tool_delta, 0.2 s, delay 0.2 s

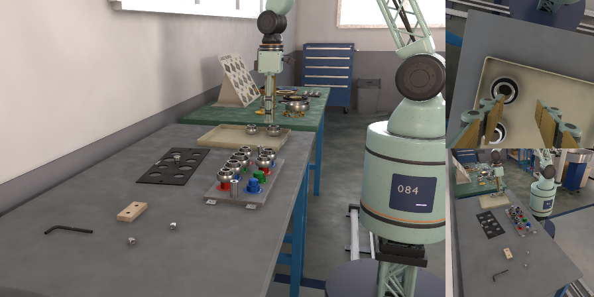R 176 327 1535, -1 100 -2, -22 -2 -97, 55. Base. Camera 1218, 0 29 96, 100 1 0

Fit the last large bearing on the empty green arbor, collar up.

R515467513503501500500 B500500500
